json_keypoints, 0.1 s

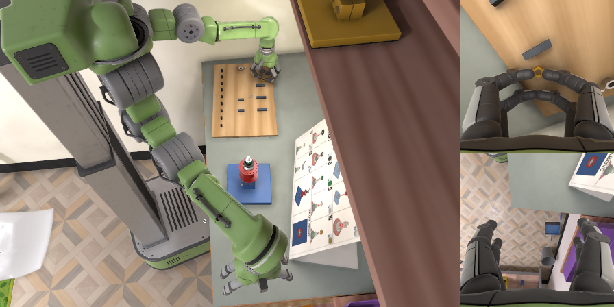R 192 -622 262, 0 0 -100, 98 -18 0, 126, tips 18 -74 147, 18 74 147, -18 74 147, -18 -74 147. L 596 156 16, 0 0 -100, -63 78 0, 11, tips 18 14 131, 18 -12 131, -18 -6 128, -18 6 128. Base. Camera 110 -768 1062, 16 51 -85, 92 -38 -5
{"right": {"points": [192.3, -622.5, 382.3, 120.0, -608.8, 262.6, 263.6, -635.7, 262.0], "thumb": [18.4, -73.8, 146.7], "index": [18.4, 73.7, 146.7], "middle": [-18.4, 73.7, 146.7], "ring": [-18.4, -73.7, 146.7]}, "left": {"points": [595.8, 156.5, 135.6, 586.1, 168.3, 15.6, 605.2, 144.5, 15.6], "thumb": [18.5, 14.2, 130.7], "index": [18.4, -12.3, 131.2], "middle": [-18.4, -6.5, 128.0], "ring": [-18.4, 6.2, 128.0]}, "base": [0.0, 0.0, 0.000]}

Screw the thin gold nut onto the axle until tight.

{"right": {"points": [192.0, -622.5, 382.4, 119.9, -608.8, 262.7, 263.5, -635.7, 262.2]}, "left": {"points": [584.8, 139.2, 158.9, 578.0, 146.8, 38.9, 591.1, 131.6, 38.9], "thumb": [18.4, 8.6, 127.4], "index": [18.4, -3.8, 126.7], "middle": [-18.4, -3.5, 126.4], "ring": [-18.4, 3.2, 126.4]}, "base": [0.1, 0.0, 0.000]}
